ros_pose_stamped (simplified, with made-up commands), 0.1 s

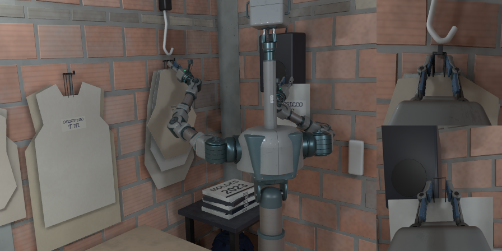R 454 -230 1651, 62 -54 57, -65 -76 0, 31. L 685 389 1768, 60 56 57, 68 -73 -1, 31. Base. Camera -1569 441 1775, 98 -6 -17, -7 -100 -5
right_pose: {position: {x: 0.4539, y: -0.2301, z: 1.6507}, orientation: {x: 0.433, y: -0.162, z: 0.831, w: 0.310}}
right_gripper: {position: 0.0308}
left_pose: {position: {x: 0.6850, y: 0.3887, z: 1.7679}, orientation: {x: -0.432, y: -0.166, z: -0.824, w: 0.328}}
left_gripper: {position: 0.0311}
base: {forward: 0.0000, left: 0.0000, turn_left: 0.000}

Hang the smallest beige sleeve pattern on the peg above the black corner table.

right_pose: {position: {x: 0.4544, y: -0.2301, z: 1.6506}, orientation: {x: 0.433, y: -0.161, z: 0.831, w: 0.310}}
right_gripper: {position: 0.0000}
left_pose: {position: {x: 0.6854, y: 0.3885, z: 1.7672}, orientation: {x: -0.433, y: -0.166, z: -0.823, w: 0.328}}
left_gripper: {position: 0.0703}
base: {forward: 0.0000, left: -0.0001, turn_left: 0.000}
